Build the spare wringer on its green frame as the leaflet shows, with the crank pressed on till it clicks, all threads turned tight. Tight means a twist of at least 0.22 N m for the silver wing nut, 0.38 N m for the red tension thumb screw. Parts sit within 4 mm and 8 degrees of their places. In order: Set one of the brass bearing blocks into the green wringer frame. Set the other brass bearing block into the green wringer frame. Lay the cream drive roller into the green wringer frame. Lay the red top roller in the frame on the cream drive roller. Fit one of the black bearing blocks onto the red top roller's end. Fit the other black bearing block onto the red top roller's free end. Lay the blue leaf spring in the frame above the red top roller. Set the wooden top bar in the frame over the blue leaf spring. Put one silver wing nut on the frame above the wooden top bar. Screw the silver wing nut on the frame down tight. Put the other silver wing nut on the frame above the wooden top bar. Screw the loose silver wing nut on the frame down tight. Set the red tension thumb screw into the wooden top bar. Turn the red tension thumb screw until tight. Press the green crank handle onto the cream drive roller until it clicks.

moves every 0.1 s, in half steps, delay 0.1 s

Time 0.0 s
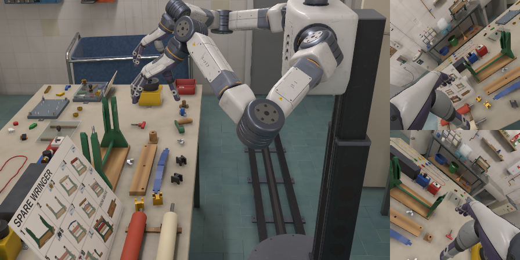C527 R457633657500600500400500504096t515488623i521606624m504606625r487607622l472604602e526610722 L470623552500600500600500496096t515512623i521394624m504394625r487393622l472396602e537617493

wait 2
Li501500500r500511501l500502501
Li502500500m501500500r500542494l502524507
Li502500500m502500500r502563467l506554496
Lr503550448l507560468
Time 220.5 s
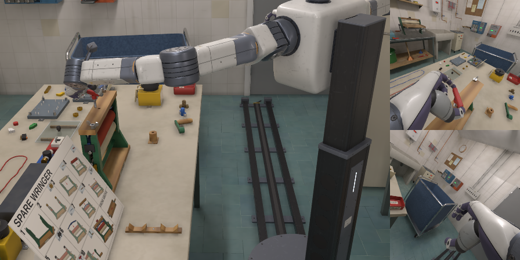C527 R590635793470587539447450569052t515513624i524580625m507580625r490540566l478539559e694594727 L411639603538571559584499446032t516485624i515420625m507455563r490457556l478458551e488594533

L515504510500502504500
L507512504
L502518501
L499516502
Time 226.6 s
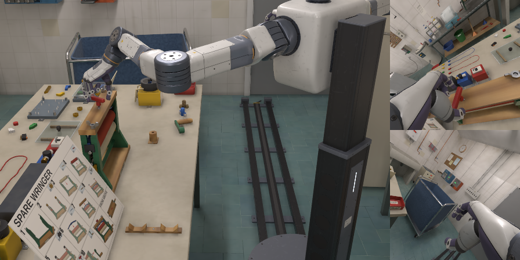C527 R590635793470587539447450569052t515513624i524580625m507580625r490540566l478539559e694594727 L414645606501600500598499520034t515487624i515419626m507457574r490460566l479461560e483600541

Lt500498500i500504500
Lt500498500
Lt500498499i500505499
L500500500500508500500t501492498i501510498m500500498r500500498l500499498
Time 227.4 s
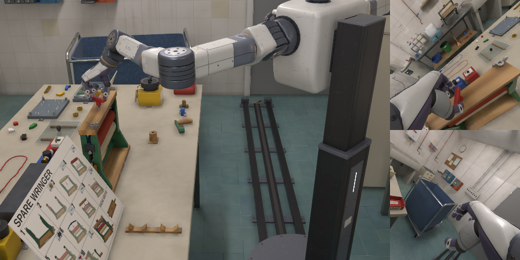C527 R590635793469587539447450569052t515513624i524580625m507580625r490540566l478539559e694594727 L414646606501600499598499483018t519476624i514428626m506457574r490460566l479461560e486596536

L500500504502590501500t494503501
L500500504502588501500t493503501
L500500504502586501500t492503500i502501500
L501500503500586500500t491503500
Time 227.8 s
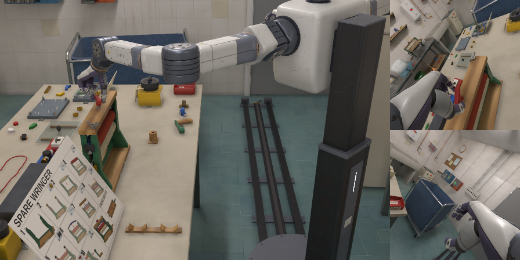C527 R590635793470587539447450569052t515513624i524580625m507580625r490540566l478539559e694594727 L414646606501600500570499429019t520477625i514427625m506457574r490460566l478461560e489591532

L501500503500590500500t490503499i502501500
L501500503501598498500t490503500
L501500503502606501500t489503499i502501500
L502500501502604501500
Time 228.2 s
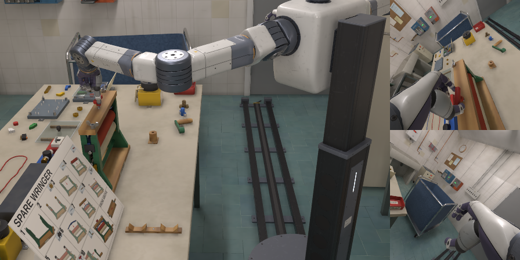C527 R590635793470587539447450569052t515513624i524580625m507580625r490540566l478539559e694594727 L414646607501600499514499401020t518478625i515428625m506457574r490460566l478461560e484599539

L502500501500586500500t488502499
L500492500498554499500i501501500
L500472500498508499500t492501500
L499464497499462502500t496495499i500506499r500500499l500500499
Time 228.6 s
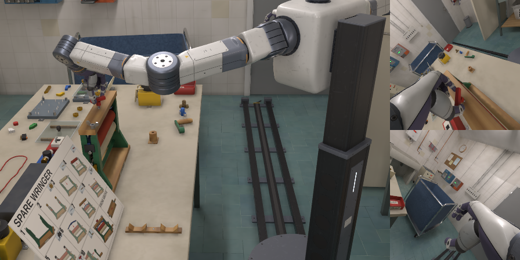C527 R590636794470587539447450569052t515513624i524580625m507580625r490540566l478539559e694594727 L414645607501600500465500406023t517480625i515428626m506457574r490460566l478461560e476607556

L498472495499422502500t499488498i501510498m501500497r500500497l501500497
L502490496497400501500t502498500i499499500m500500501r500499500l501500500
L501498498498396499500r500500501l500500501
L502500501500400500500t501504501
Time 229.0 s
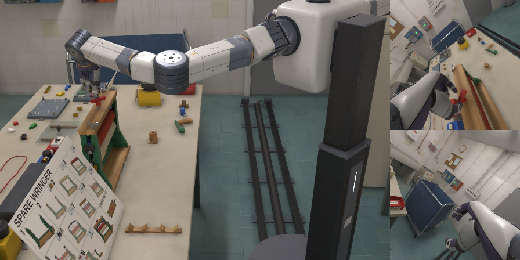C527 R590635793469587539447450569052t515513624i524580625m507580625r490540566l478539559e694594727 L414640606501600499520499402015t514475624i516432625m506457573r490460565l479461559e482601542

L499500502501414503500
L499500502501450503500
hold
hold
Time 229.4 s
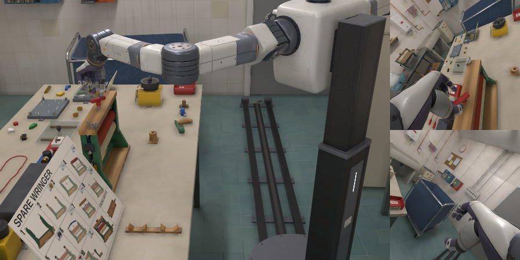C527 R590636793469587539447450569052t515513624i524580625m507580625r490540566l478539559e694594727 L414640607501600500563499423019t515478625i515429625m506457575r490460566l478461560e489592533

hold
L500500500500466500500
L503500499500434500500
L503500499499416502500
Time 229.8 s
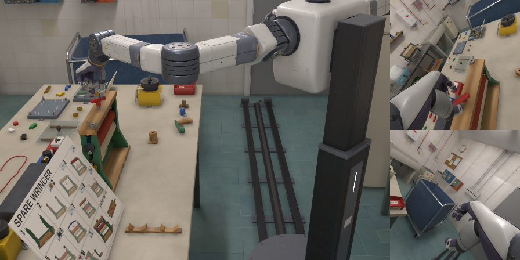C527 R590635793470587539447450569052t515513624i524580625m507580625r490540566l478539559e694594727 L414641606501600500569499428019t515478625i515429625m506457575r490460566l478461560e489591532

L502498501499412502500
L499500502502406501500
L496500503502398501500
L497500501500392500500
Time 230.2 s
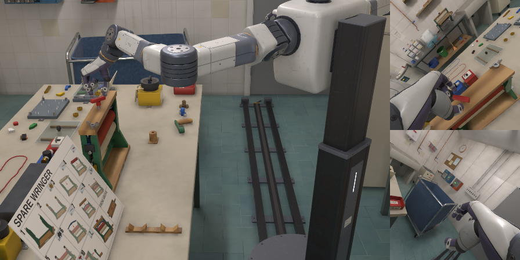C527 R590635793470587539447450569052t515513624i524580625m507580625r490540566l478539559e694594727 L414641606500600500600500491019t515478625i515429625m506457575r490460566l478461560e488594534

L499500502498392499500
L501502503498398499500e457562595
L501500503498420499500
L502500501498444499500
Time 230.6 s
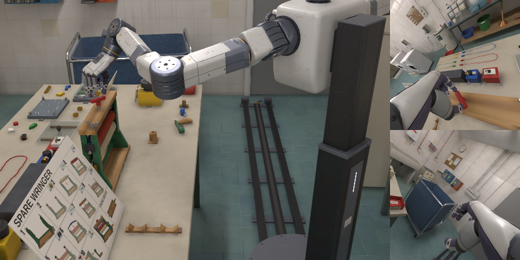C527 R590635793470587539447450569052t515513624i524580625m507580625r490540566l478539559e694594727 L414641606500600501584500554019t515478625i515429625m506457575r490460566l478461560e479608550

L503502499499456497500e484508544
L502502501499458497500e483474532
L499500502498458499500e483446525
L500500500500458500500e482430522
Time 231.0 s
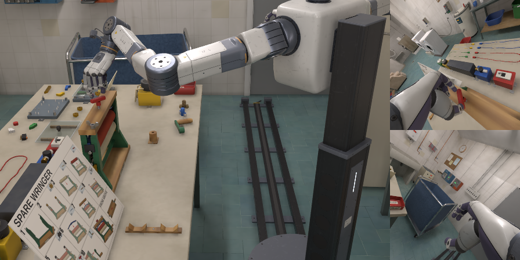C527 R590635793470587539447450569052t515513624i524580625m507580625r490540566l478539559e694594727 L414641607500600500559500580019t515478625i515429625m506457575r490460566l478461560e475609559

L500500500500456500500e485434524
Re501502498 L500502496500458500500e488446528
L501510498500462500500e492466525
L501520498500472500500e494486520
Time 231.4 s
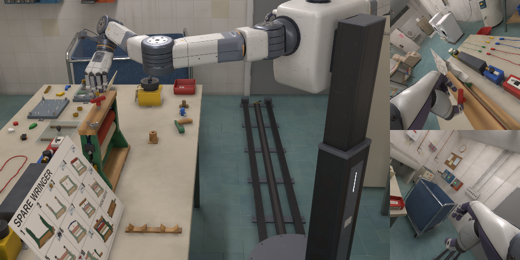C527 R590635793470587539447450569052t515513624i524580625m507580625r490540566l478539559e694594727 L414641607499600500529500596019t515478625i515429625m506457575r490460566l478461560e472596564

L500526500e494500515
L499524502501512498500e502502492
L500516500501556498500
L500504500500592500500
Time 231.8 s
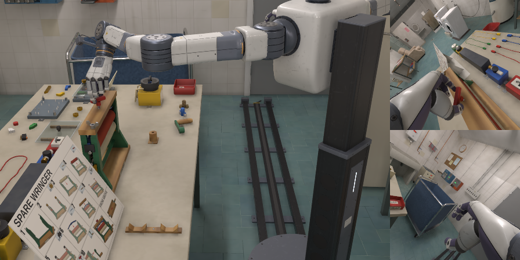C527 R590636793470587539447450569052t515513624i524580625m507580625r490540566l478539559e694594727 L414645607500600500527500596020t515478625i515427625m506457575r490460566l478461560e471594566

L498502499500610500500i501502500
L497502501500612500500t495499500
L496502503500612500500t494499499i502503500
L496502503502614501500t493499499
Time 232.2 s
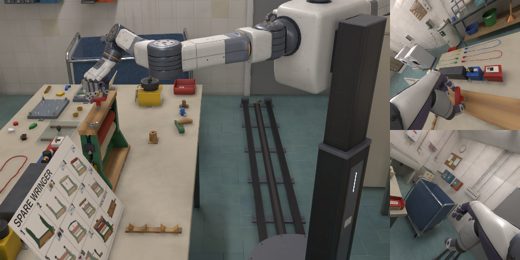C527 R590635793469587539447450569052t515513624i524580625m507580625r490540566l478539559e694594727 L414646606501600500586500552021t520479625i514427625m506457575r490460566l478461560e477594550

L498502504502612501500t492498499i502503500
L501502503502608501500t492498499i502503500
L498502504502600501500t491498499
L498502504502594501500i502504500
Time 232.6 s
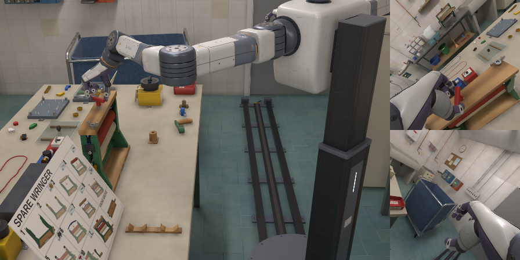C527 R590635793469587539447450569052t515513624i524580625m507580625r490540566l478539559e694594727 L414646606501600500599499487021t518478624i514427626m506457575r490460566l478461560e487594535

L499500502500590500500t491498500i502504500
L499500502500586500500
L499502502500584500500t492497499i502504499
L501502503500588500500i502504499
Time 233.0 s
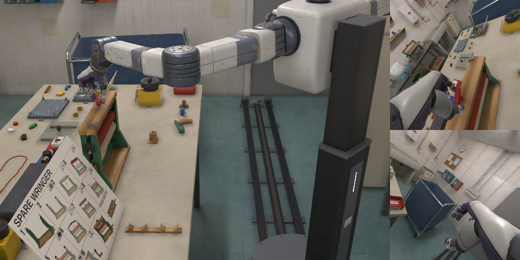C527 R590635793469587539447450569052t515513624i524580625m507580625r490540566l478539559e694594727 L414646606501600500572499431021t516479625i515428626m506457575r490460566l478461560e489593532

L500502500500590500500t492496498
L499502502500596500500e460500556
L499502502500606500500t492496499i502504500
L501500503502598501500
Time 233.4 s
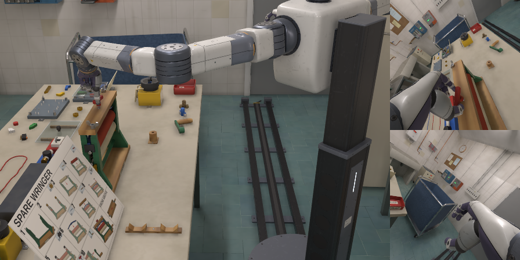C527 R590635793469587539447450569052t515513624i524580625m507580625r490540566l478539559e694594727 L414646606500600500510500400021t516479624i515428625m506457575r490460566l478461560e484594539

L501500503500582500500t491495499e458502580
L502488501i501504500
L500468500498502499500
L500464500500454500500
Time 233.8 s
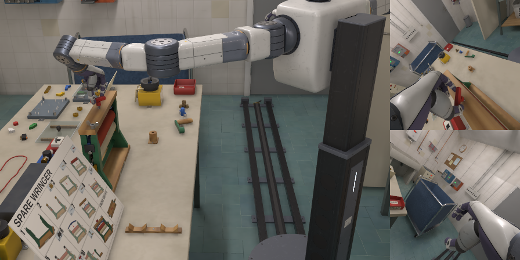C527 R590636793470587539447451569052t515513624i524580625m507580625r490540566l478539559e694593727 L414645606500600500467500406021t515479625i516428626m506457575r490460566l478461560e476594553

L502474501499416502500t492494498
L504492497497398501500t501498500i499499500
L501500498500400500500t506502501i498497500
L500502500502404501500t507503501
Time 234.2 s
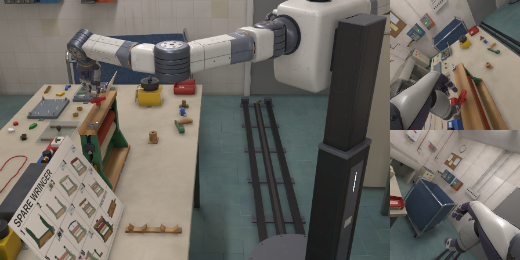C527 R590635793469587539447450569052t515513624i524580625m507580625r490540566l478539559e694593727 L414640606500600499523499403015t509474624i516431626m506457575r490460566l478461560e483593540

L499502502502412501500
L501498503502416501500t502502500e518504478
L502498501500414500500
L500498500500410500500
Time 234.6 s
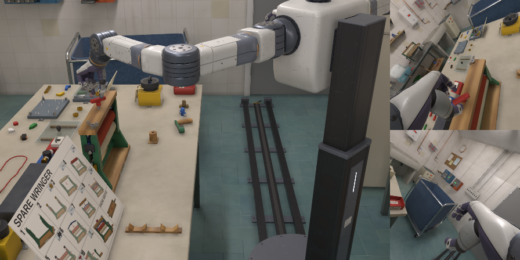C527 R590636793470587539447450569052t515513624i524580625m507580625r490540566l478539559e694594727 L414641607500600500576500435019t515477624i515429626m506457575r490460566l478461560e489593532

L499500502500406500500
L499502502500400500500
Re502500501 L497502501500390500500e460498556
L497500501500384500500
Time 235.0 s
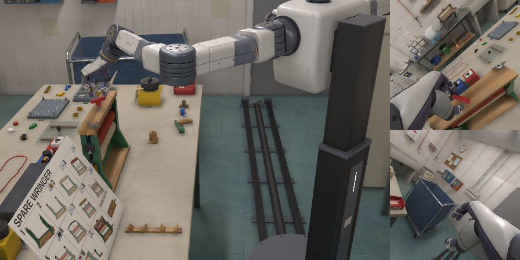C527 R590635793470587539447450569052t515513624i524580625m507580625r490540566l478539559e694594727 L414641606501600501600499498020t515478624i515429626m506457575r490460566l478461560e487593535

L497496501497384501500
L500502500496384498500
L500502500498386499500
L500502500498402499500
